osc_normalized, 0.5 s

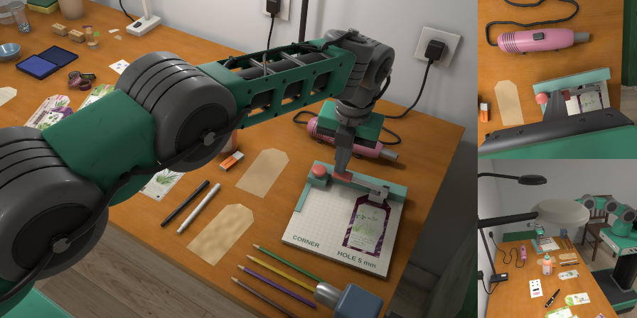R 717 -162 821, 7 1 -100, 15 -99 0, 0. Camera 100 -328 1467, 58 39 -72, 55 -84 -2

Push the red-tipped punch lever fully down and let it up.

[-0.045, -0.043, 0.390, -0.002, -0.003, 0.000, 0.27]
